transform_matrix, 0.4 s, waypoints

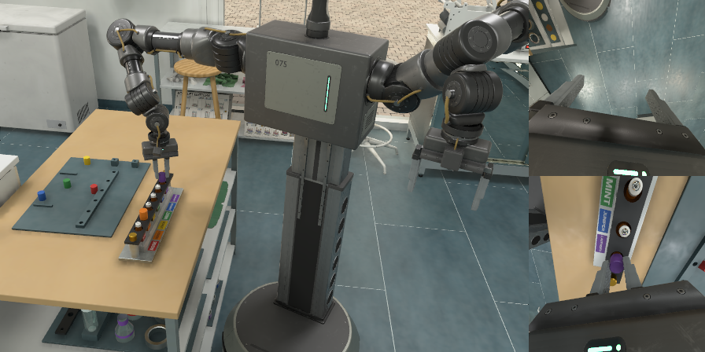R 188 -455 109, 0 0 -100, 74 -68 0, 23. L 436 437 479, 0 0 -100, 0 100 0, 110. Base. Camera 1307 474 990, -77 -37 -52, -46 89 4
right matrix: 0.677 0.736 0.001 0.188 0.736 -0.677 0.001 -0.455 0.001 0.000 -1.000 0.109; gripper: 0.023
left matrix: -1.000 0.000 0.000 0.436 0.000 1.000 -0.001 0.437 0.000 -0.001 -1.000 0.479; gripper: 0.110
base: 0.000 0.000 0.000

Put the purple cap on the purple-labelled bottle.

right matrix: 0.989 -0.148 -0.001 0.188 -0.148 -0.989 0.000 -0.455 -0.001 0.000 -1.000 0.107; gripper: 0.014
left matrix: -1.000 0.000 0.000 0.436 0.000 1.000 -0.001 0.436 0.000 -0.001 -1.000 0.480
